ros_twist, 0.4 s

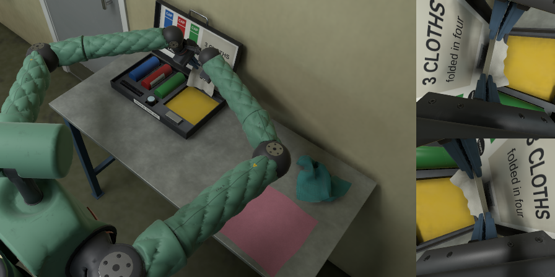R 953 173 159, 44 23 -87, 89 0 45, 3. L 952 269 161, 44 -23 -87, -89 0 -46, 3. Base. Camera -34 -569 1317, 49 37 -79, 64 -77 3

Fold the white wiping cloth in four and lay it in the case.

right_twist: {linear: {x: -0.002, y: 0.000, z: -0.071}, angular: {x: 0.00, y: 0.00, z: 0.00}}
right_gripper: {position: 0.004}
left_twist: {linear: {x: 0.000, y: 0.003, z: -0.069}, angular: {x: 0.00, y: 0.00, z: 0.00}}
left_gripper: {position: 0.004}
cmd_vel: {linear: {x: 0.000, y: 0.000}, angular: {z: 0.000}}
